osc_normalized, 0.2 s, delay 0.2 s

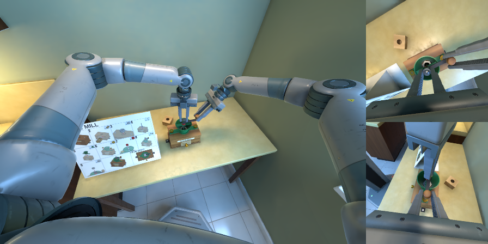R 643 16 185, -27 58 -77, 91 42 0, 27. L 607 92 193, 0 0 -100, 10 -100 0, 25. Base. Camera 134 14 714, 65 11 -75, 17 -99 0

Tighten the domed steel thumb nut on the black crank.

[0.000, 0.000, 0.000, 0.000, 0.000, 0.000, 0.58, 0.000, 0.000, 0.000, -0.001, 0.004, -0.647, 0.99, 0.000, 0.000, 0.000]
